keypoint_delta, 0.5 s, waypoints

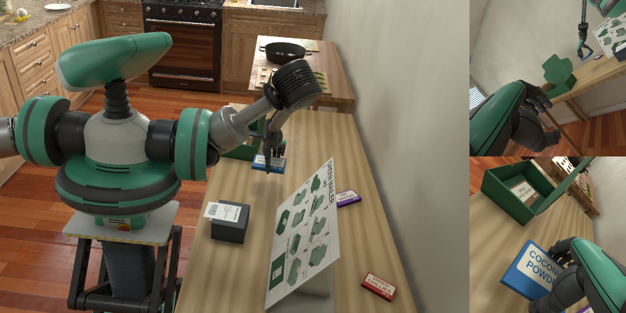R 171 800 1118, 9 100 -1, 20 0 98, 79, tips 16 -3 124, 21 91 126, 4 92 125, -12 91 122, -27 89 109. L -610 768 1128, 61 76 21, -72 65 -24, 39, tips 15 -20 124, 21 -74 125, 4 -74 125, -13 -74 121, -27 -77 110. Base. Camera 935, 3 57 82, 100 -5 0

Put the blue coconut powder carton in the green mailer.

R501513507489498512509500476t499516501i500491500m500495500r500497500 L500500500497503499503497501t500500500i500500500m500500500r500500500l500500500 B500500500
